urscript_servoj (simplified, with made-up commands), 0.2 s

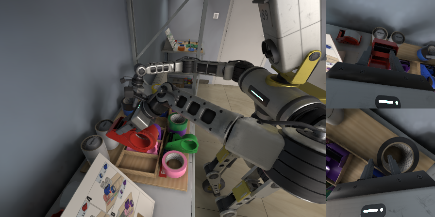R joints 84 40 -80 57 88 -72 -14, 633 -303 101, 30 17 -94, 50 -87 0, 40. L joints 113 27 -107 90 70 -53 59, 621 62 256, 73 -20 -66, -27 -96 -1, 49. Torso joints 451. Base. Camera 524 447 605, -8 -80 -59, -100 10 1
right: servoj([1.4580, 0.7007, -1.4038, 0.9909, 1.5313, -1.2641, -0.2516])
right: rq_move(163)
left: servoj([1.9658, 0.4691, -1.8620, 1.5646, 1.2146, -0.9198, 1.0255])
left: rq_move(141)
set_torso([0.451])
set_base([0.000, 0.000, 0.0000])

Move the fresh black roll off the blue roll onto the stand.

right: rq_move(255)
left: servoj([1.9673, 0.4688, -1.8609, 1.5641, 1.2195, -0.9225, 1.0223])
left: rq_move(185)
set_base([0.000, 0.000, -0.0003])
